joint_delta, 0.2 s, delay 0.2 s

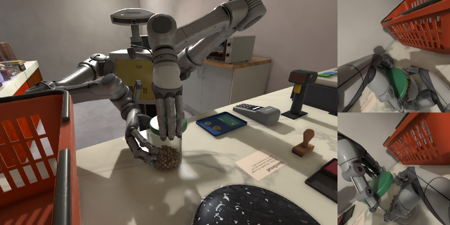R joints 82 15 -62 97 -159 56 -39, 575 315 74, 10 93 -35, 99 -10 0, 87, tips 10 -3 133, 25 99 136, 7 101 135, -11 99 131. L joints -39 136 52 126 83 -67 94, 570 318 134, 0 0 -100, -91 -42 0, 104, tips 9 9 133, 25 -112 135, 7 -111 135, -11 -111 131. Torso joints 581. Camera 930 447 349, -85 -27 -44, -29 96 -3

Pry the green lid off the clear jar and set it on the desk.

R499500500501499500500485t498536498i499483500m499490499r500494500 L500500500500500500500477t500494501i500509501m500505500r500510500
